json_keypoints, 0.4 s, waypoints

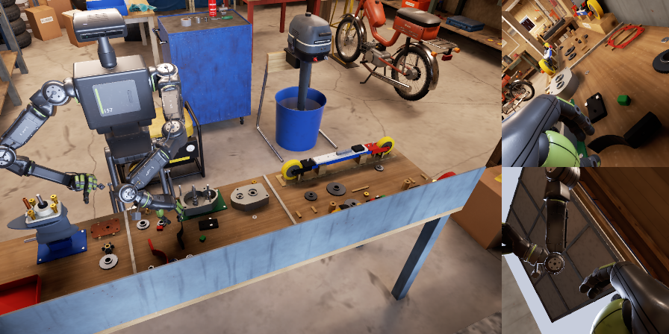R 339 -187 122, 100 3 0, -1 49 87, 57, tips 15 11 125, 24 83 126, 7 83 126, -10 40 66, -21 39 60. L 541 99 72, 1 20 -98, -5 -98 -20, 24, tips 15 -27 125, 23 -66 126, 6 -66 125, -10 -40 66, -21 -39 60. Base. Camera 1492 34 1089, -72 29 -64, 36 93 1
{"right": {"points": [219.3, -191.0, 122.9, 339.6, -206.1, 89.0, 338.7, -168.1, 155.7], "thumb": [15.1, 10.9, 124.5], "index": [23.5, 82.7, 125.9], "middle": [6.6, 82.7, 125.5], "ring": [-9.7, 39.8, 66.2], "little": [-21.4, 38.7, 60.0]}, "left": {"points": [540.4, 74.2, 189.5, 540.1, 76.9, 67.5, 542.1, 120.2, 76.5], "thumb": [14.6, -27.2, 124.7], "index": [23.4, -66.5, 125.5], "middle": [6.0, -66.4, 125.2], "ring": [-9.6, -40.5, 65.8], "little": [-21.4, -39.0, 59.5]}, "base": [0.0, 0.0, 0.000]}

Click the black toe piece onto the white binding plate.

{"right": {"points": [219.4, -191.1, 122.9, 339.8, -206.1, 89.1, 338.9, -168.3, 155.5], "thumb": [15.2, 11.0, 124.5], "index": [23.5, 82.9, 125.9], "middle": [6.7, 82.8, 125.6], "ring": [-9.8, 39.8, 66.1], "little": [-21.2, 38.7, 60.0]}, "left": {"points": [534.2, 103.8, 140.2, 533.8, 106.3, 18.2, 535.9, 149.9, 27.2], "thumb": [14.7, -26.9, 124.8], "index": [23.4, -66.7, 125.5], "middle": [6.0, -66.6, 125.2], "ring": [-9.6, -40.5, 65.9], "little": [-21.0, -39.1, 59.0]}, "base": [0.0, -0.1, 0.000]}
